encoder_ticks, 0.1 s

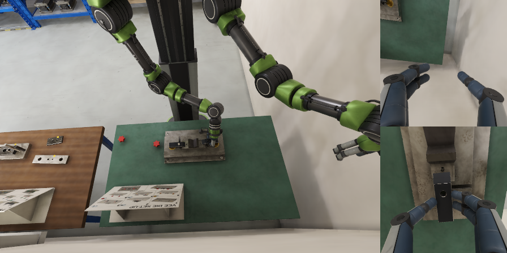R joints -58 17 72 142 73 60, 413 172 960, 1 -12 -99, -100 -2 0, 27, tips 0 -21 144, 12 22 146, -12 22 146. L joints 28 65 56 -35 -98 -129, 673 610 1361, 0 0 -100, -2 100 0, 53, tips 0 36 146, 12 -34 147, -12 -34 147. Torso joints 830. Base. Camera 868 90 1997, -48 -3 -88, 4 100 -6
1385,2244,2868,3662,2882,2736,27,0,-21,144,12,22,146,-12,22,146,2369,2783,2687,1648,934,576,53,0,36,146,12,-34,147,-12,-34,147,830,0,0,2048

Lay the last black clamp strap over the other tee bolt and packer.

1386,2247,2852,3659,2871,2745,12,0,-9,140,12,12,142,-12,11,143,2369,2783,2687,1648,934,575,54,0,36,146,12,-35,147,-12,-35,147,830,0,0,2048
